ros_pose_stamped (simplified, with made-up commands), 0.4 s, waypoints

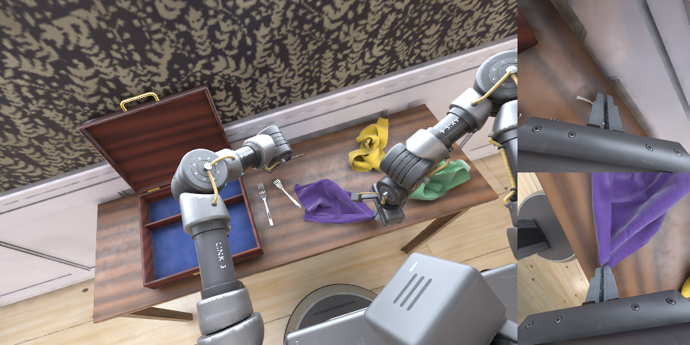R 359 -167 37, 0 0 -100, 99 -11 0, 3. L 681 77 30, 53 -1 -85, 56 -75 36, 5. Base. Camera 128 145 883, 51 -1 -86, -26 -95 -15
right_pose: {position: {x: 0.3587, y: -0.1667, z: 0.0371}, orientation: {x: -0.745, y: -0.667, z: 0.000, w: 0.001}}
right_gripper: {position: 0.0029}
left_pose: {position: {x: 0.6810, y: 0.0773, z: 0.0305}, orientation: {x: 0.899, y: 0.339, z: 0.258, w: 0.104}}
left_gripper: {position: 0.0045}
base: {forward: 0.0000, left: 0.0000, turn_left: 0.000}

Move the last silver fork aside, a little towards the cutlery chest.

right_gripper: {position: 0.0057}
left_pose: {position: {x: 0.6351, y: 0.0769, z: 0.0610}, orientation: {x: 0.918, y: 0.324, z: 0.213, w: 0.078}}
left_gripper: {position: 0.0073}
